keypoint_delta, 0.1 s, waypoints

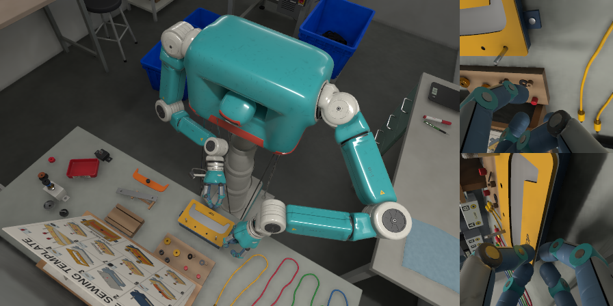R 13 963 401, -1 50 -87, 80 52 30, 11, tips 0 -11 122, 12 0 122, 0 14 123, -13 0 123. L 76 888 237, -42 90 -12, 90 43 10, 0, tips 0 -23 85, 18 0 123, 0 -18 123, -19 0 123. Base. Camera 1855, 6 83 55, 100 -8 0

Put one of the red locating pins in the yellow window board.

R480471515494519511510508507t500498501i501500501m500500500r499500500 L485509498499496486500495483t500500499i500500500m500500500r500500500 B500500500
